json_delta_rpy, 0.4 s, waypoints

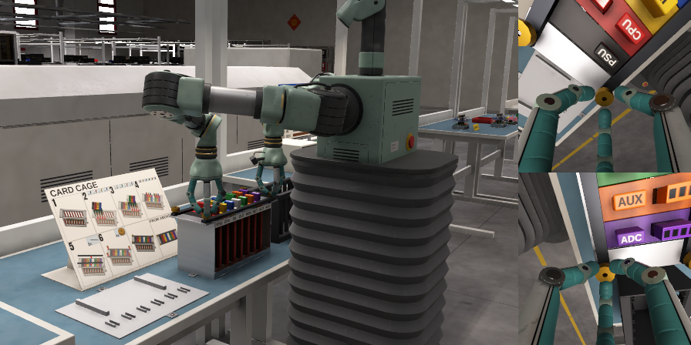R 410 -136 204, 0 0 -100, 77 -63 0, 19, tips 0 -16 146, 15 6 146, -15 11 146. L 413 197 211, 0 0 -100, -31 -95 0, 29, tips 0 23 147, 20 -12 146, -20 -11 146. Base. Camera -562 1376 627, 55 -81 -20, -83 -56 2

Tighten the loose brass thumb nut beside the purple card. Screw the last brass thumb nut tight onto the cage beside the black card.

{"right": {"position": {"x": -0.6, "y": -1.0, "z": -0.6}, "rotation": {"roll": 0.0, "pitch": 0.0, "yaw": -57.4}, "grip": 0.03, "thumb": {"thumb_x": 0.0, "thumb_y": 13.2, "thumb_z": -6.6}, "index": {"index_x": -20.5, "index_y": -5.8, "index_z": -10.6}, "middle": {"middle_x": 16.5, "middle_y": -13.5, "middle_z": -10.6}}, "left": {"position": {"x": -0.3, "y": 0.2, "z": 0.0}, "rotation": {"roll": 0.1, "pitch": 0.1, "yaw": 60.0}, "thumb": {"thumb_x": 0.0, "thumb_y": -0.3, "thumb_z": -0.3}, "index": {"index_x": -0.2, "index_y": -0.1, "index_z": 0.1}, "middle": {"middle_x": -0.1, "middle_y": 0.0, "middle_z": -0.2}}, "base": {"forward": -0.2, "left": -0.2, "turn_left": 0.0}}
